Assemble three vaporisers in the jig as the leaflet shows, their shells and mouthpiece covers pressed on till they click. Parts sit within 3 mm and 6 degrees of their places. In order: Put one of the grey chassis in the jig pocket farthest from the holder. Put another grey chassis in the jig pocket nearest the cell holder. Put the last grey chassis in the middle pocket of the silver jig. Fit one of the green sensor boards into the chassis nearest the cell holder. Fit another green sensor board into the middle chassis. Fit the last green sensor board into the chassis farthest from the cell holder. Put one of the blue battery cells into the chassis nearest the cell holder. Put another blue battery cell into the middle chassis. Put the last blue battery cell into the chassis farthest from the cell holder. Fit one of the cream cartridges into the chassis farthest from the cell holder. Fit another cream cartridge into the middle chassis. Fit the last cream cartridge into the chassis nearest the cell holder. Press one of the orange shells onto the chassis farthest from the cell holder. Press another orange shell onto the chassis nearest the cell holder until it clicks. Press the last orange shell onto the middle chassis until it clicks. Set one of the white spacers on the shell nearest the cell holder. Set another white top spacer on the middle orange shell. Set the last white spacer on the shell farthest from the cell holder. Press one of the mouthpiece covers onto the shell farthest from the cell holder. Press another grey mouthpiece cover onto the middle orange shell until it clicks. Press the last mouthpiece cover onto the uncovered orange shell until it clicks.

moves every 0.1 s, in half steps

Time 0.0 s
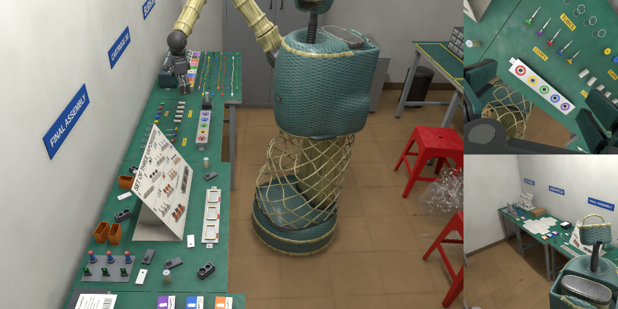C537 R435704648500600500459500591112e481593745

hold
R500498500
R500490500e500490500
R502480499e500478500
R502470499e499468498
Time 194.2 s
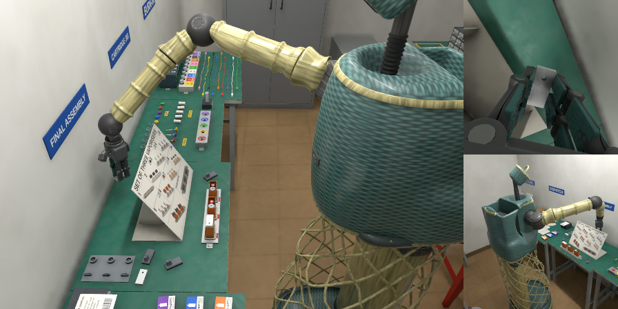C537 R384743538499600500429499570025e470612580

R524390484499482498500e530434527
R528392485501482497500e532438526
R535394484501482497500e536436527
R540398482499482498500e541436527
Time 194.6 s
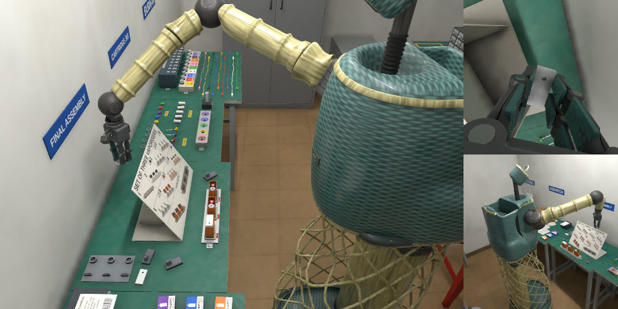C537 R390719535499600500420499560025e477597586

R555404481499482498500e545440532
R570416481499482498500e548446535
R586442479501482497500e548454535
R599470478501484497500e545466534
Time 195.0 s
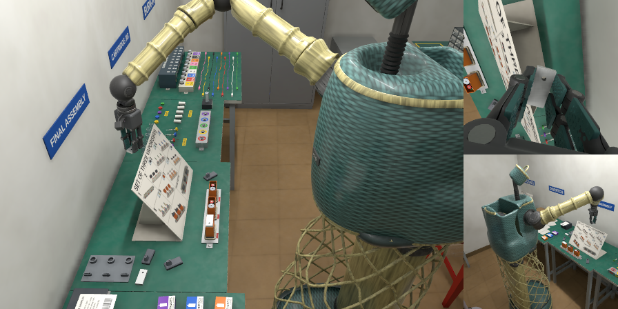C537 R407701530499600500412499547025e488585594

R603502477499484498500e538478530
R603526477499482498500e528490528
R601544478499482498500e516500519
R597554479499482498500e508508514
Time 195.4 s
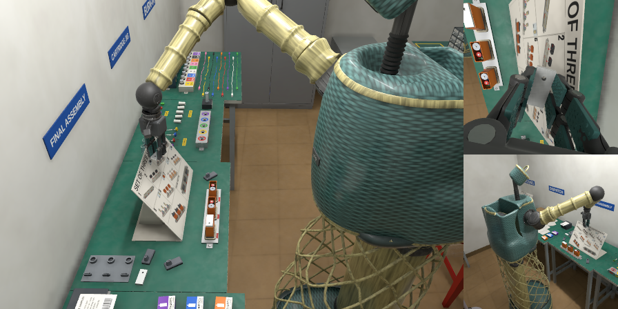C537 R426706525499600500407499536025e494582599

R592560481499482498500e501510508
R588564483502484499500e493516503
R587568481500482500500
R585572482499482498500
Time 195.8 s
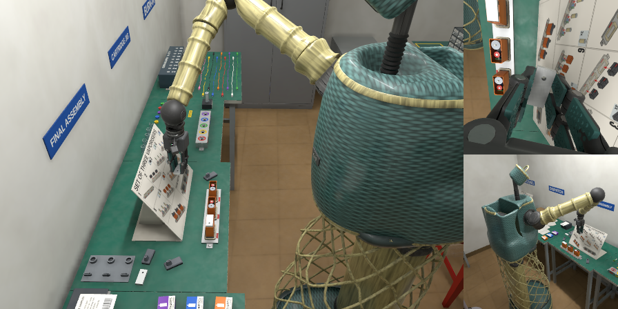C537 R448722521499600500402499522025e493585600

R581572483499482498500e475524486
R579574482500484500500e471532486
R573572484500484500500e470536484
R568568486500484500500e470538484
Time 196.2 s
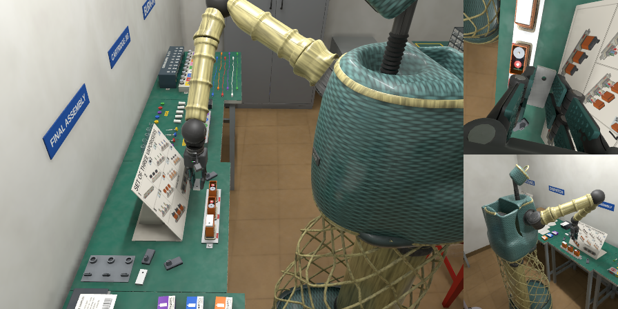C537 R465738517500600500400500509025e487591596

R558560488500486500500e473540485
R549554489500488500500
R538548492499492498500
R528540494
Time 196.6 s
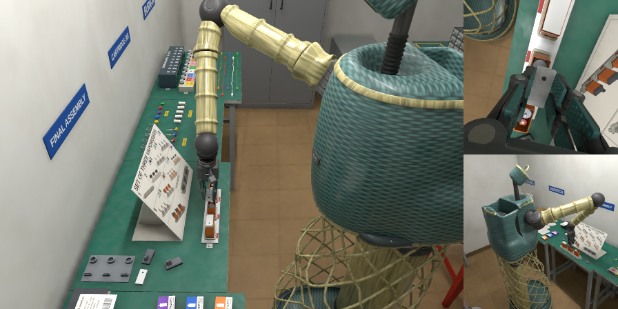C537 R474750515500600500400500501025e481599593

R514530497498498501500
R506524498
hold
hold
